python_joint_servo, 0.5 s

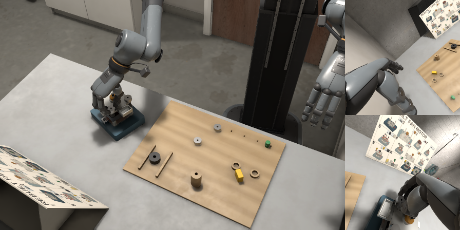R joints -14 53 -5 105 17 -64 66, 472 -520 117, 0 0 -100, 71 -70 -1, 15, tips 14 30 123, 25 62 124, 6 61 124, -14 43 57. L joints 23 8 -24 123 10 -103 17, 522 61 316, 0 0 -100, -93 36 0, 96, tips 17 13 122, 29 -106 123, 6 -107 125, -18 -107 121. Torso joints 776. Base. Camera 1204 -129 1038, -62 -16 -77, -22 98 -3
right.servo_j([-0.236, 0.920, -0.088, 1.834, 0.288, -1.117, 1.143])
right.gripper.move(0.015)
right.move_thumb(0.014, 0.030, 0.123)
right.move_index(0.025, 0.062, 0.124)
right.move_middle(0.006, 0.061, 0.124)
right.move_ring(-0.014, 0.043, 0.057)
left.servo_j([0.408, 0.136, -0.426, 2.154, 0.179, -1.797, 0.302])
left.gripper.move(0.096)
left.move_thumb(0.017, 0.013, 0.122)
left.move_index(0.029, -0.106, 0.123)
left.move_middle(0.006, -0.107, 0.125)
left.move_ring(-0.018, -0.107, 0.121)
torso.move(0.776)
base.move(0.000, 0.000, 0.000)

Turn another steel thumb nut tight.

right.servo_j([-0.191, 0.870, -0.105, 1.822, 0.212, -1.240, 1.265])
right.gripper.move(0.000)
right.move_thumb(0.026, 0.061, 0.110)
right.move_index(0.024, 0.045, 0.118)
right.move_middle(0.006, 0.048, 0.118)
right.move_ring(-0.013, 0.042, 0.057)
left.servo_j([0.407, 0.136, -0.425, 2.154, 0.180, -1.796, 0.302])
